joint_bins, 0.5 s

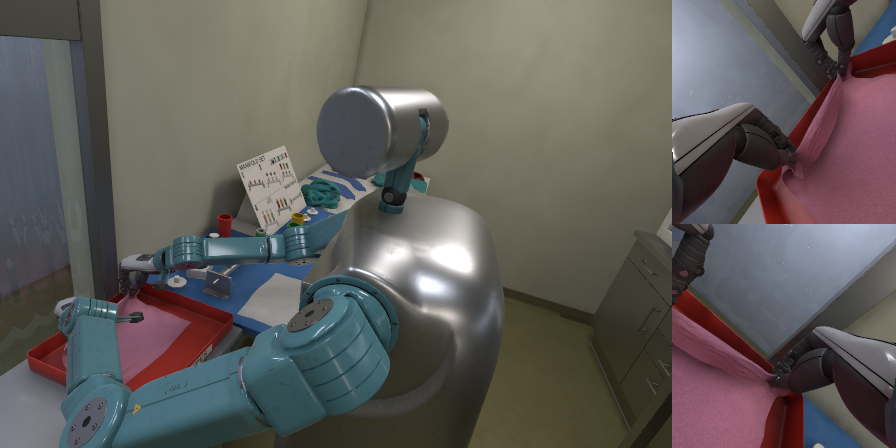R joints 49 17 -54 71 4 -50 53, 653 -123 62, 30 1 -95, 95 3 30, 0, tips 14 39 125, 22 50 125, 4 49 127. L joints 53 16 -61 68 22 -38 33, 636 53 57, 27 -11 -96, -88 38 -29, 0, tips 14 -39 125, 21 -48 125, 4 -48 125. Torso joints 382. Base. Camera 2 558 724, 19 -89 -41, -94 -29 17

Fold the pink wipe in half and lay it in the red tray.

131 128 128 130 139 119 121 0 128 128 128 128 128 128 128 128 128 133 127 126 127 139 118 123 0 128 128 128 128 128 128 128 128 128 128 128 128 128
